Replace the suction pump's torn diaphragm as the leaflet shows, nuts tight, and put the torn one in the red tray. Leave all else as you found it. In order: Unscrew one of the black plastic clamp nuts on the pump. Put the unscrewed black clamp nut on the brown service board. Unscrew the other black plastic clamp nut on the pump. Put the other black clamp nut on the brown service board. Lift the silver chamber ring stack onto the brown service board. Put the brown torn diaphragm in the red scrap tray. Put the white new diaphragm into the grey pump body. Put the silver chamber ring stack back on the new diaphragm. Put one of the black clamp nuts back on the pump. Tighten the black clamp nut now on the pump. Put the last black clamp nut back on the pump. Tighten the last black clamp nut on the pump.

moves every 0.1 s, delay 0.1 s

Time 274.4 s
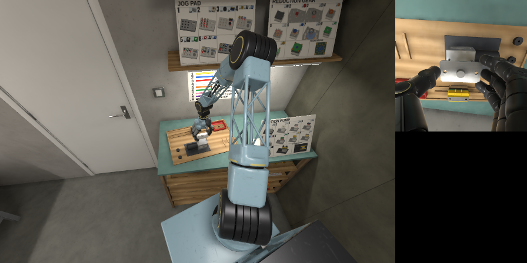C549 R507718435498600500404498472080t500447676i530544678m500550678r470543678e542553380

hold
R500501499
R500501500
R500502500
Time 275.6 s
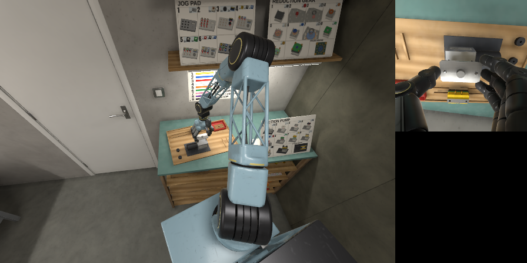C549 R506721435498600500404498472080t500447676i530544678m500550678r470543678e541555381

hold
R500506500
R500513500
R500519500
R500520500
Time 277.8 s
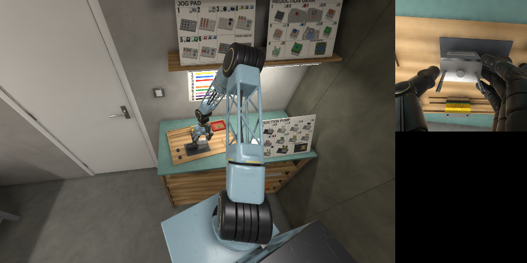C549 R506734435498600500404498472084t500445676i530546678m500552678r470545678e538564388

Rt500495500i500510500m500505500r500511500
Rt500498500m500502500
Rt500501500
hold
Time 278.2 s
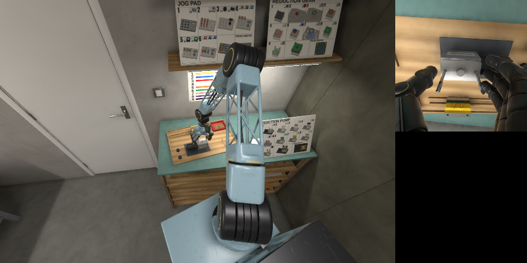C549 R506734435498600500404498472095t500440676i530556678m500557678r470556678e538564388

R500495500
R500485500
R498476509
R493473524
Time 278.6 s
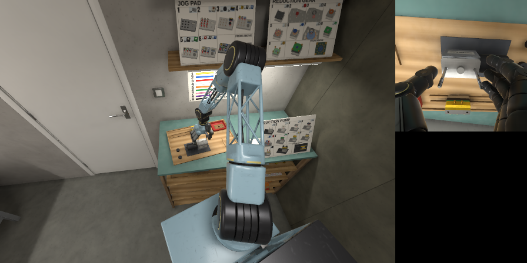C549 R506731435498600500404498472094t500440676i530556678m500557678r470557678e539562386

R488479540
R485490551
R484498556
R483501558
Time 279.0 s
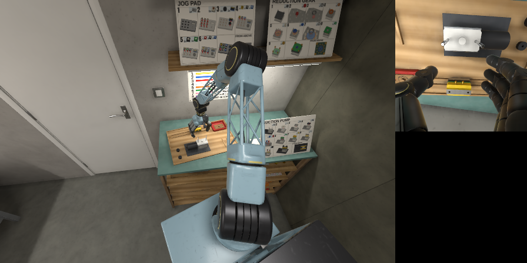C549 R503723449498600500404498472094t500440676i530556678m500557678r470557678e540563387

R484508554
R486518548501501500500
R489524536
R494525520
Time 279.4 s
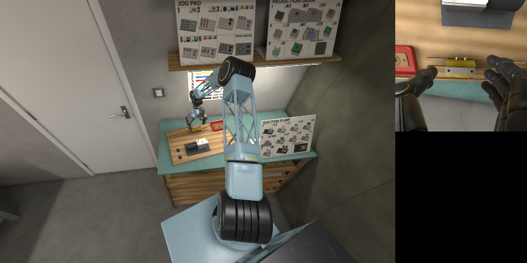C549 R497726470498600499404498473094t500440676i530556678m500557678r470557678e537579395

R498519507
R500510501
hold
hold
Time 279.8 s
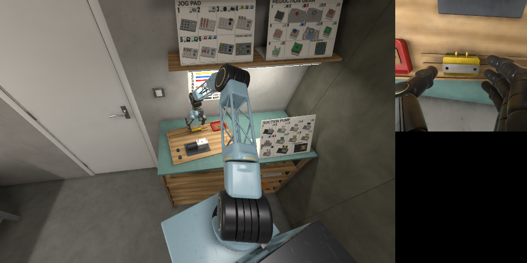C549 R495734476498600499404498473094t500440676i530556678m500557678r470557678e534588399

hold
R500509499
R500520500
R500531500
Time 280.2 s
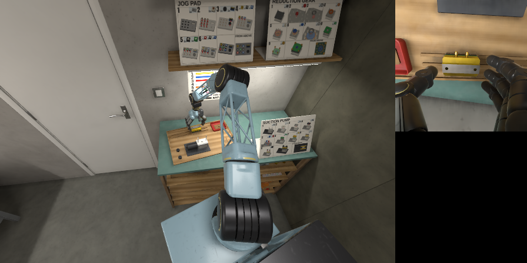C549 R495736476498600500404498473094t500440676i530556678m500557678r470557678e534588399

R500533501
R500528499
R500518499
R500508500
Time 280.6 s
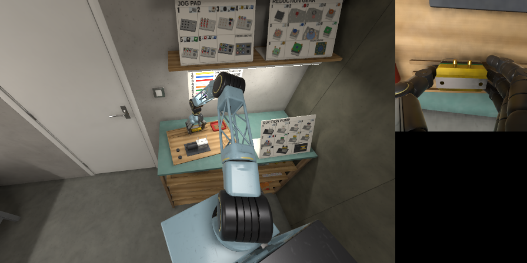C549 R495748476498600499404498473094t500440676i530556678m500557678r470557678e533598401

hold
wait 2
Rt500504500i500497500m500497500r500497500
Rt500505500i500496500m500496500r500495500
Rt500505500i500496500m500496500
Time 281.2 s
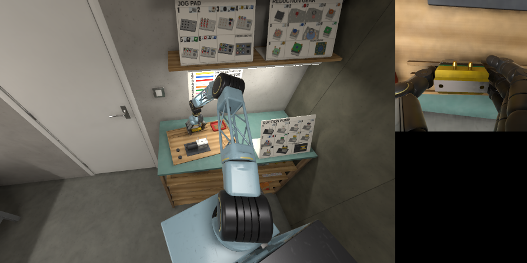C549 R495749476498600500404498473093t500441676i530556678m500557678r470556678e532599402

Rt500504500i500495500m500495500r500495500
Rt500504500i500495500m500496500r500495500
Rt500504500i500495500m500495500r500495500
Rt500505500i500495500m500500499r500495500
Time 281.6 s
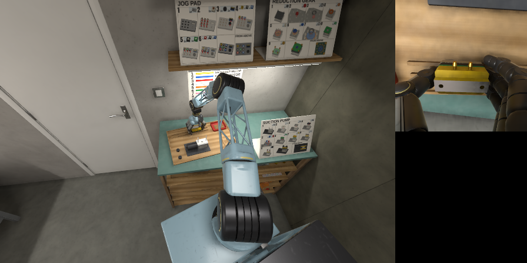C549 R495749476498600500404498473083t500446676i530550678m500552678r470550678e532599402

Rt500500499i500495500r500495500
Rt500499500i500495500m500501500r500495500
Rt500499500i500495500r500499500
Ri500495500
Rt500505500i500499500m500497500r500498500
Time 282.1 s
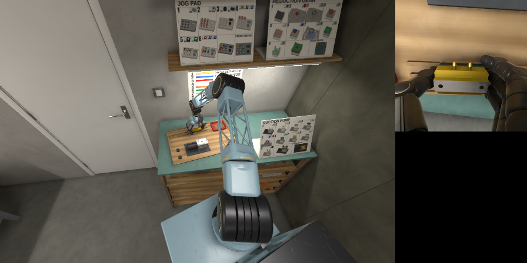C549 R495749476498600500404498473084t500446676i530544679m500553678r470546678e532599402

Rt500510499i500497499m500495499r500495499
Rt500514499i500495499m500493500r500493499
Ri500494499m500494500
Rt500513499i500493499m500493500r500492499
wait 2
R500492500
R500483500e505488497
R500469500e507479495
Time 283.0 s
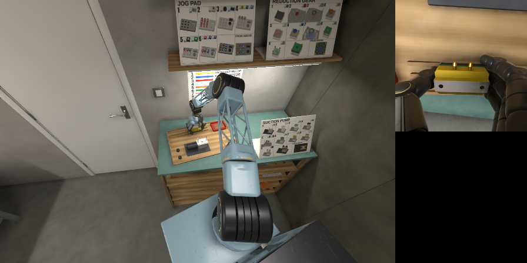C549 R495749476498600500404498473079t500448676i530544678m500551678r470544678e532599401

R500457499
R500448496
R502445491
R506448481
